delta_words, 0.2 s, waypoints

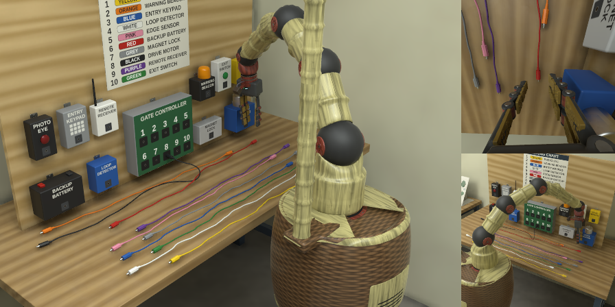R 84 862 2111, 7 99 11, -82 0 57, 44. Base. Camera 1733, 0 43 90, 100 0 0

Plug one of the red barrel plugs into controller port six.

R right 3 down 8 away 4 tipaway 0 B500500500
